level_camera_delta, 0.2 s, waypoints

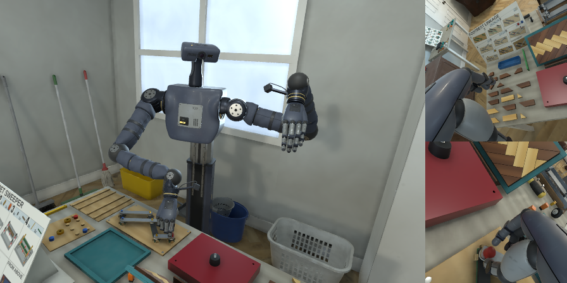R -128 669 853, 0 100 0, -5 0 -100, 12, tips 15 28 124, 15 66 125, 7 44 74, -10 40 66, -21 39 59. L 264 248 811, 0 100 0, 27 0 96, 96, tips 15 12 123, 21 -106 124, 4 -106 125, -13 -107 122, -28 -104 102. Base. Camera 718, 2 30 95, 100 -6 0

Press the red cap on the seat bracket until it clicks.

R500504500500500500501t500500500i500500500m500500500r500500499l500500500 L500500500 B500500500
